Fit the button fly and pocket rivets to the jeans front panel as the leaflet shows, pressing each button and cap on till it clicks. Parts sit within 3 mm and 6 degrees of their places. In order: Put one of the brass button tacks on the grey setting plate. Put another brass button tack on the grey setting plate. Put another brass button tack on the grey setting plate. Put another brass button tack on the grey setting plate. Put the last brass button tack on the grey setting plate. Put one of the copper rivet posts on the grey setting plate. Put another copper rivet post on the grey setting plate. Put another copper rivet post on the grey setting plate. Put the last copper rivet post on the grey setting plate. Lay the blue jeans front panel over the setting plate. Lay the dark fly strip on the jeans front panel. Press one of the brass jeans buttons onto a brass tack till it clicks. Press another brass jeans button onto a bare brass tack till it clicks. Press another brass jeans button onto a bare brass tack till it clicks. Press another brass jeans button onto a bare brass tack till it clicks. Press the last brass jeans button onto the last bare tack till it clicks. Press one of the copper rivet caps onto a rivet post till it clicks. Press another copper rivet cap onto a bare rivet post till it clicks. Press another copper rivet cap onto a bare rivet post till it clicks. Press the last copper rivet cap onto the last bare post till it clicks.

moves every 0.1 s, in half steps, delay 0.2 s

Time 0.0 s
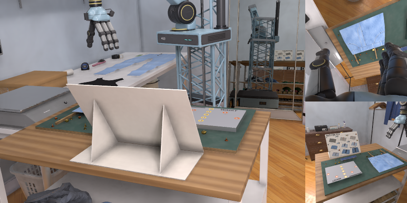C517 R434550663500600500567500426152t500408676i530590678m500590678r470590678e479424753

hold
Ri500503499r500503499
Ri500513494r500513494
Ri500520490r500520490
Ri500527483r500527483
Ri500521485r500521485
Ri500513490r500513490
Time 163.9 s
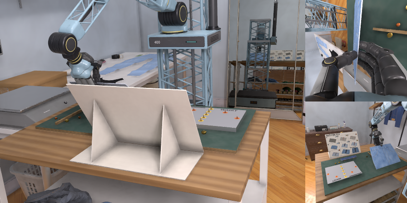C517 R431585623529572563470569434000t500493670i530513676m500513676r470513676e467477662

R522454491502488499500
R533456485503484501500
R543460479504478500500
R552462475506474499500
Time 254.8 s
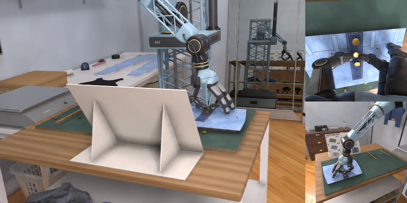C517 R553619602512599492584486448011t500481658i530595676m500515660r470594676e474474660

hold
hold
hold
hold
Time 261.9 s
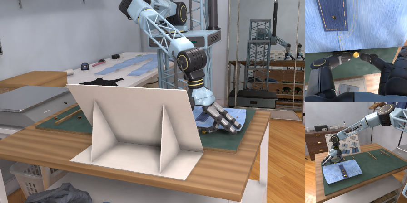C517 R540625552512599494587486452019t500477658i530625657m500520660r470624657e480505647

Rt500504500m500494500
Rt500500499m500497498
R501500502t500501498i500497502m500494497r500495504
R501494502i500495504m500495496r500493506
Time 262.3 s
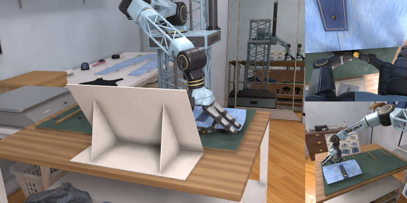C517 R540625552512599493587486452011t500481659i530625657m500516661r470624657e480505647

R500484500t500504498i500494505m500493497r500492506
R500476500t500505498i500492506r500492506
R498474501i500492506m500493497r500492506
R498482501t500506497i500492506m500492496r500492505
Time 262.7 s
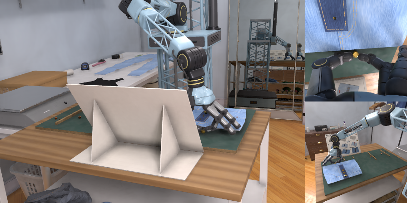C517 R540623552512599493587486452011t500480658i530619662m500515660r470617663e480503647

Ri500492505m500491495r500492505
R500500500t500507497i500492505m500490495r500492505
Rt500507496i500492505r500492505
R501496502i500492505r500492504
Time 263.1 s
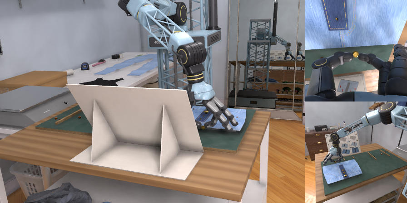C517 R540620552512599493587486452011t500480658i530608669m500515660r470607670e480502647

R500478504
R501458511i500496502m500489494r500495502
R504450538e475452525
R508458571500502500500
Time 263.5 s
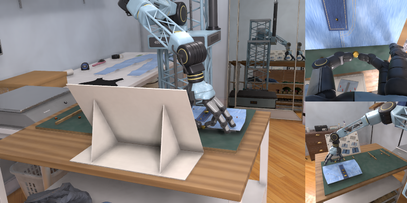C517 R540617552512599493587486452011t500481658i530600674m500515661r470598675e479498648

R507476596502504499500i500498501r500498501
R510490605501504497500
R511506598502504499500e472452533
R508514579e481470524
